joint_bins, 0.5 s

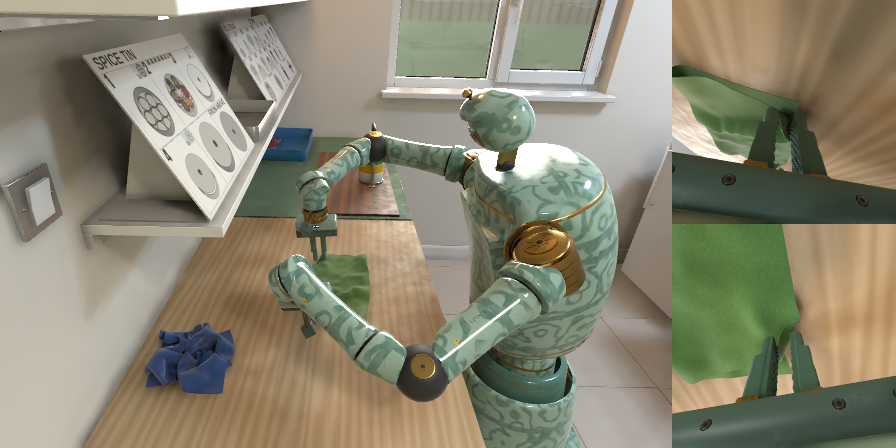R joints 115 25 -102 85 -111 101 -62, 579 -114 24, -9 0 -100, 100 0 -9, 14. L joints 78 34 -51 86 131 -112 -11, 573 126 24, -17 -54 -82, 98 -8 -15, 15. Torso joints 152. Base. Camera 513 913 676, 2 -88 -47, -100 -3 2

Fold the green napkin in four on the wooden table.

128 128 128 128 128 128 128 20 128 127 128 127 128 128 128 20 128 128 128 128
